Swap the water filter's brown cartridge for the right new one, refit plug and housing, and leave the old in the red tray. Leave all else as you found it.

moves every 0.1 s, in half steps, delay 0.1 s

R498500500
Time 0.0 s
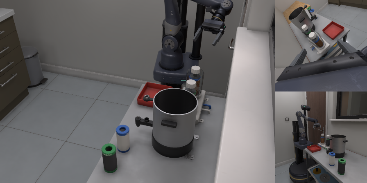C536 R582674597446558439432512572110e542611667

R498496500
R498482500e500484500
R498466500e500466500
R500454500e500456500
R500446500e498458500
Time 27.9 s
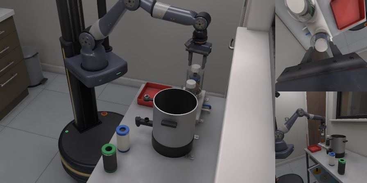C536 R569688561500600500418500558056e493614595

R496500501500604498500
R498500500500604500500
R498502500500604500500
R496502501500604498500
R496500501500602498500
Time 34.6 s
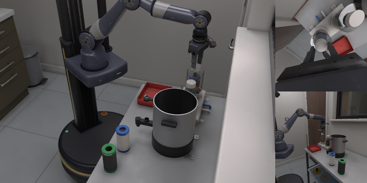C536 R569684561500600500433500425044e492613596

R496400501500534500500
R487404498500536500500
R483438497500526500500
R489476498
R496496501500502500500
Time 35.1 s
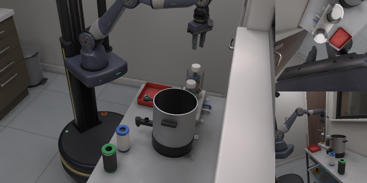C536 R567662561500600500415500447033e491611596

hold
hold
R498508500500508500527
R498520500500518500500
R498532500500526500500
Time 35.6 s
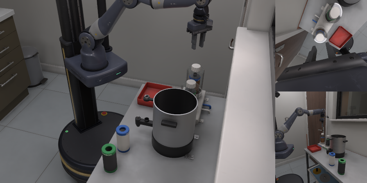C536 R567663561500600500413500451038e491611596

R500538502500532498500
R500542502500536498500
R500542502500536500500
R500542500500536500500
R500544500500536498500
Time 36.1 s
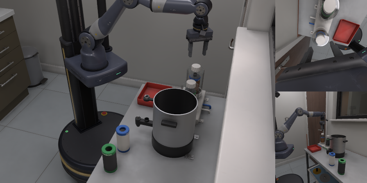C536 R568674562500600500402500481060e491611596

R498544500500536498500
R498544500500536500497
R498544500500536500500
R498542500500536498500
R498532500500530498500
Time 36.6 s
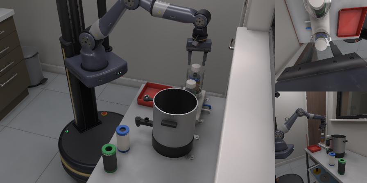C536 R569688562500600500402500519057e493613596

R498522500500528500500
R496512501500552500500
R496502501500576500500
R496498501500556498500
R498498500500522498500
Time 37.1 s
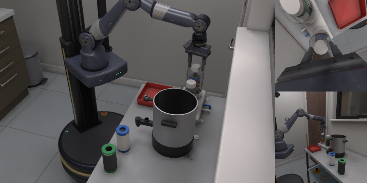C536 R569691562500600500419500559057e493614595

R498498500500504500500
R498498500500500500476
hold
hold
hold
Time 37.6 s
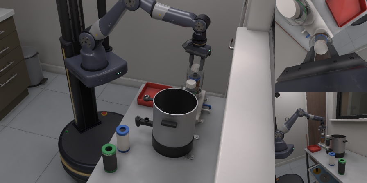C536 R569691562500600500422500562044e493614595

hold
hold
R496496501500464500500
R496496501500430500500
R496494501500414500500
R496494501498410500500
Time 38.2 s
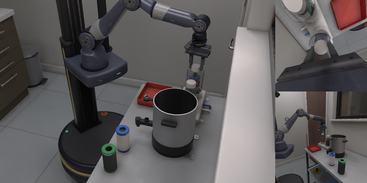C536 R569691562500600501410500543043e493614595

R498492500498408500500
R498492500500410500500
R498492500500408500500
R498492500500408502500
R498490500500410502500
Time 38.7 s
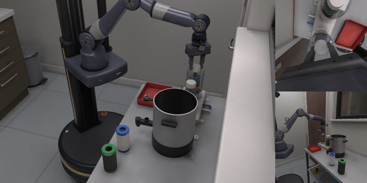C536 R569691562500600500406500466043e493614595

R498490500500414502500
R500490500500444502500
R498492500
hold
hold
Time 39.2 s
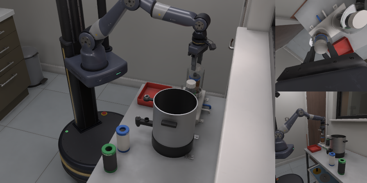C536 R569690562500600500438500421043e493614595

hold
hold
R498494500
R498488500
R496484501
R496484501
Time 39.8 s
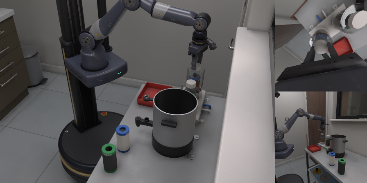C536 R569689562500600500438500421043e493614595

R496482499
R498484498
R498488500
hold
hold
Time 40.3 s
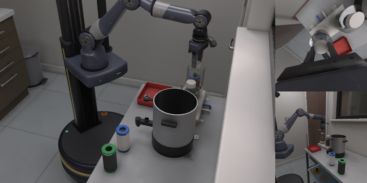C536 R569686562500600500438500421043e493613596

hold
R496486501500504498500
R496470501500508498500
R496446499500516500500
R498426498500526500500
R498408500500532500500
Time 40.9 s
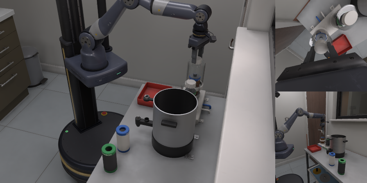C536 R569678562500600500431500427043e492612596

R494402501500534500500
R479416498500534500500
R460436495500534498500
R441458490500536498500
R429478488500536500500
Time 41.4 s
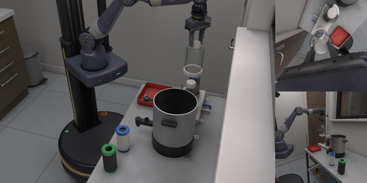C536 R563657561500600500412500453043e488609596

R426492485500536500500
R430500484500534500500
R434508481500534500500
R439516476500534500500
R444524471500536500500
